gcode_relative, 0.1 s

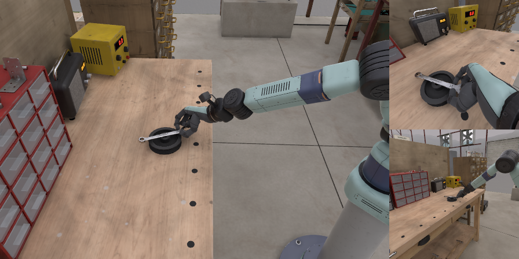R 557 454 27, 18 65 -74, 96 -28 0, 5, tips 19 32 107, 19 59 108, 7 45 63, -10 43 56, -22 42 51. Camera -49 944 705, 56 -52 -65, -68 -73 0

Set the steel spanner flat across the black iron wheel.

G91 G1 X0.0 Y0.0 Z0.0 A0.0 B0.0 C0.0 S6.8
M100 (thumb) 0.9 -2.0 0.0
M100 (index) -0.1 3.1 0.0
